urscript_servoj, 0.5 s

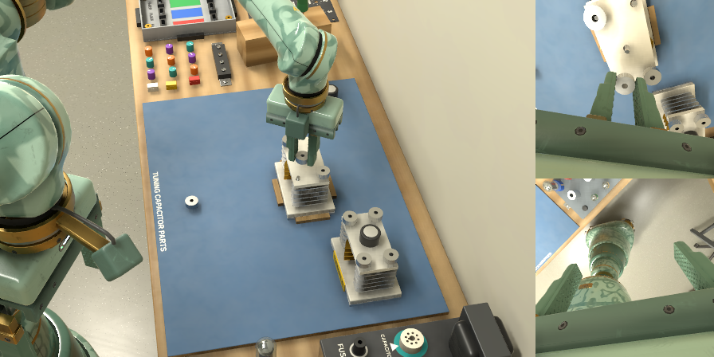R joints 137 47 -102 106 -101 127 -166, 385 -221 1308, 0 0 -100, 0 -100 0, 110. L joints 83 60 -92 100 111 -96 156, 458 333 990, 0 0 -100, 100 -6 0, 22. Torso joints 408. Base. Camera 663 -512 1864, -20 65 -73, 95 30 0
servoj([2.3889, 0.8125, -1.7756, 1.8434, -1.7674, 2.2111, -2.8889]) # right
rq_move(0) # right
servoj([1.4477, 1.0429, -1.6007, 1.7437, 1.9410, -1.6685, 2.7245]) # left
rq_move(205) # left
set_torso([0.408])
set_base([0.000, 0.000, 0.0000])

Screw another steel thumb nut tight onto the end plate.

servoj([1.4393, 1.0252, -1.6059, 1.7513, 1.9270, -1.6608, 2.7483]) # left
rq_move(255) # left
